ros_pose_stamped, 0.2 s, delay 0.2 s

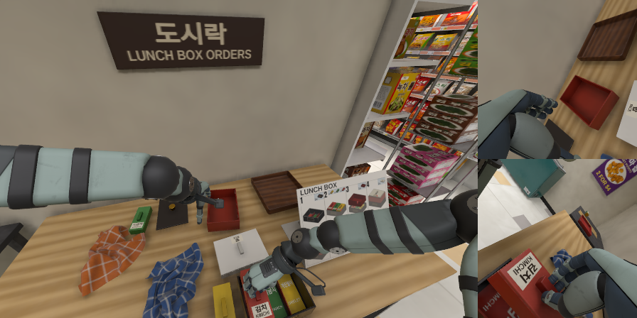R 336 -34 126, -4 14 -99, -37 92 15, 8, tips 12 30 104, 17 51 104, 3 51 105, -11 50 102. L 481 133 292, 0 0 -100, -100 0 0, 81, tips 13 10 103, 18 -89 104, 3 -89 105, -11 -90 102. Base. Camera 143 5 694, 83 6 -56, 7 -100 0
right_pose: {position: {x: 0.3359, y: -0.0336, z: 0.1258}, orientation: {x: 0.187, y: -0.979, z: -0.074, w: 0.004}}
right_gripper: {position: 0.0080}
right_thumb: {thumb_x: 0.0116, thumb_y: 0.0302, thumb_z: 0.1036}
right_index: {index_x: 0.0171, index_y: 0.0509, index_z: 0.1041}
right_middle: {middle_x: 0.0027, middle_y: 0.0508, middle_z: 0.1047}
right_ring: {ring_x: -0.0112, ring_y: 0.0502, ring_z: 0.1023}
left_pose: {position: {x: 0.4815, y: 0.1330, z: 0.2922}, orientation: {x: 0.707, y: -0.707, z: -0.001, w: 0.000}}
left_gripper: {position: 0.0806}
left_thumb: {thumb_x: 0.0126, thumb_y: 0.0103, thumb_z: 0.1033}
left_index: {index_x: 0.0178, index_y: -0.0890, index_z: 0.1043}
left_middle: {middle_x: 0.0034, middle_y: -0.0895, middle_z: 0.1053}
left_ring: {ring_x: -0.0106, ring_y: -0.0901, ring_z: 0.1021}
base: {forward: 0.0000, left: 0.0000, turn_left: 0.000}

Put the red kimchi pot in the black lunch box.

right_pose: {position: {x: 0.3360, y: -0.0306, z: 0.0945}, orientation: {x: 0.198, y: -0.978, z: -0.063, w: -0.008}}
right_gripper: {position: 0.0000}
right_thumb: {thumb_x: 0.0133, thumb_y: 0.0612, thumb_z: 0.0866}
right_index: {index_x: 0.0168, index_y: 0.0346, index_z: 0.0965}
right_middle: {middle_x: 0.0035, middle_y: 0.0430, middle_z: 0.1010}
right_ring: {ring_x: -0.0104, ring_y: 0.0440, ring_z: 0.0999}
left_pose: {position: {x: 0.4815, y: 0.1335, z: 0.2921}, orientation: {x: 0.707, y: -0.707, z: -0.001, w: 0.001}}
base: {forward: 0.0000, left: -0.0001, turn_left: 0.000}
